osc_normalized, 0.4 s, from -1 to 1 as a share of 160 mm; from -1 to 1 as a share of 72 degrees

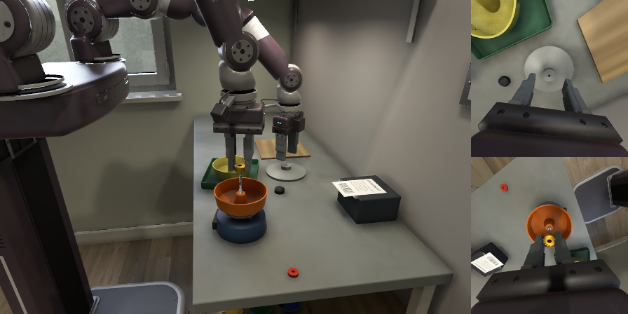R 413 -152 165, 0 0 -100, -96 27 0, 23. L 579 108 68, 0 1 -100, 70 71 1, 55. Base. Camera 363 -721 437, 7 91 -41, 100 -8 -2

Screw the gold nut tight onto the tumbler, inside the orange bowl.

[-0.002, 0.001, -0.079, 0.000, 0.000, 0.000, 1.00, -0.005, -0.003, -0.104, 0.000, 0.000, 0.000, -0.16, 0.000, 0.000, 0.000]
